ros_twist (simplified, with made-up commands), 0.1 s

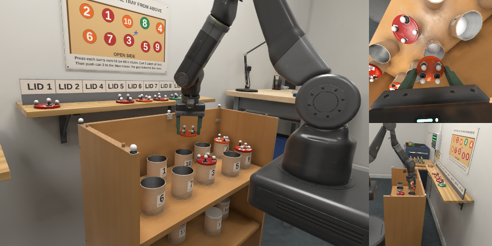R 513 -33 168, 12 -13 -98, 68 73 -1, 70. Base. Camera -38 589 390, 66 -72 -22, -73 -68 4

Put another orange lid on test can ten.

twist: {linear: {x: 0.005, y: 0.048, z: -0.063}, angular: {x: 0.00, y: 0.00, z: 0.00}}
gripper: {position: 0.066}
cmd_vel: {linear: {x: 0.000, y: 0.000}, angular: {z: 0.00}}
